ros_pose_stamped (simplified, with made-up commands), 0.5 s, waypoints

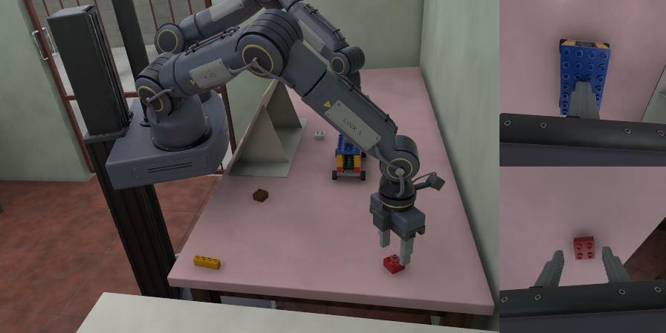R 493 -503 787, 0 0 -100, 29 -96 0, 53. L 513 -107 854, 0 0 -100, -95 33 0, 0. Base. Camera 213 -1149 1417, 1 87 -50, 99 -9 -14
right_pose: {position: {x: 0.4926, y: -0.5033, z: 0.7867}, orientation: {x: 0.989, y: 0.149, z: 0.001, w: 0.002}}
right_gripper: {position: 0.0535}
left_pose: {position: {x: 0.5133, y: -0.1069, z: 0.8541}, orientation: {x: 0.580, y: -0.814, z: 0.000, w: 0.002}}
left_gripper: {position: 0.0000}
base: {forward: 0.0000, left: 0.0000, turn_left: 0.000}

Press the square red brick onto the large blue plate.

right_pose: {position: {x: 0.4928, y: -0.5050, z: 0.7831}, orientation: {x: 0.989, y: 0.149, z: 0.001, w: 0.001}}
left_pose: {position: {x: 0.5134, y: -0.1056, z: 0.8433}, orientation: {x: 0.579, y: -0.815, z: 0.000, w: -0.002}}
base: {forward: 0.0002, left: -0.0004, turn_left: 0.001}
